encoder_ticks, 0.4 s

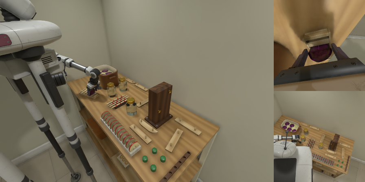R joints -63 98 112 140 109 95 14, 542 76 851, 3 43 -90, -100 6 0, 80. Torso joints 667. Base. Camera -151 -748 1456, 75 40 -53, 44 -90 -4
1335,3159,3321,3645,3287,3125,2211,80,667,0,0,2048

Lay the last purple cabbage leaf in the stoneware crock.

1327,3175,3293,3653,3259,3131,2217,76,667,0,0,2048
